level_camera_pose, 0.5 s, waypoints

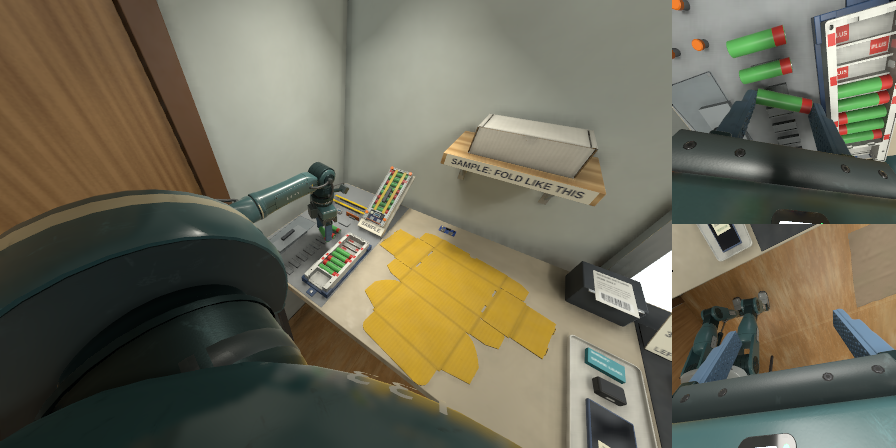R 455 211 -199, 0 100 0, 68 0 -73, 110. L -40 518 557, 0 100 0, 42 0 -91, 63. Base. Head 47 41. Camera 577, 0 66 75, 100 0 0
R614553200500600500568500427110 L490630389500600500542500409063 B500500500 E500500

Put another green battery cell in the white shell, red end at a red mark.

L497627385500600500451500413056
